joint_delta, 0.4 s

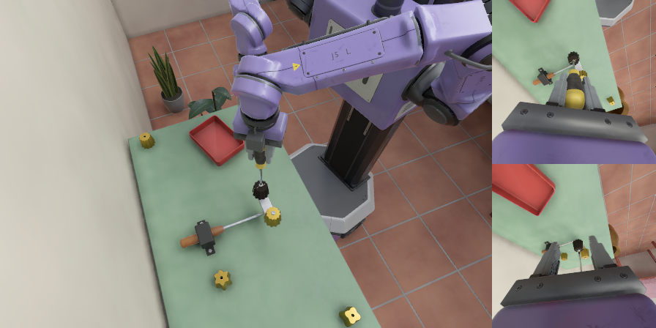R joints 140 42 60 126 -46 -61 31, 408 -44 206, 22 36 -91, -85 52 0, 56. L joints 155 6 32 89 7 -88 98, 494 92 262, -1 1 -100, -63 78 2, 28. Torso joints 675. Base. Camera 713 376 823, -27 -43 -86, -81 58 -3

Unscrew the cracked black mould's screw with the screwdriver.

L548394388497650524902472 B500500500
